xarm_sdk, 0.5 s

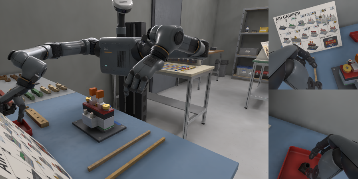R 753 -67 59, 11 17 -98, 83 -56 0, 11, tips 16 27 124, 25 66 125, 6 44 70, -13 41 62. L 571 364 191, -7 -37 -93, -100 6 5, 20, tips 17 -21 124, 26 -71 125, 6 -44 75, -13 -40 67. Base. Camera 1068 626 375, -85 -44 -30, -46 89 0
right.set_servo_cartesian([752.8, -66.8, 58.8, -179.9, -11.5, 55.7])
right.set_gripper_position(99)
right.move_thumb(16.0, 27.4, 123.5)
right.move_index(25.3, 66.4, 124.7)
right.move_middle(5.6, 43.6, 70.0)
right.move_ring(-13.2, 40.6, 62.3)
left.set_servo_cartesian([571.3, 364.3, 190.6, 177.2, -21.7, -92.6])
left.set_gripper_position(178)
left.move_thumb(16.6, -20.9, 123.6)
left.move_index(25.8, -71.4, 124.8)
left.move_middle(5.6, -43.6, 74.8)
left.move_ring(-13.1, -40.4, 66.7)
base.move(0.0, 0.0, 0.0)

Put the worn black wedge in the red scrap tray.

right.set_servo_cartesian([678.6, -60.4, 121.7, -179.9, -11.4, 55.7])
right.set_gripper_position(111)
right.move_thumb(17.0, 26.2, 123.5)
right.move_index(24.8, 66.9, 124.6)
right.move_middle(5.6, 43.5, 74.4)
right.move_ring(-13.2, 40.6, 66.3)
left.set_servo_cartesian([571.3, 364.2, 190.7, 177.2, -21.7, -92.6])
left.move_thumb(16.5, -20.5, 123.6)
left.move_index(26.0, -71.0, 124.8)
left.move_middle(5.6, -43.6, 74.9)
left.move_ring(-13.3, -40.3, 66.1)
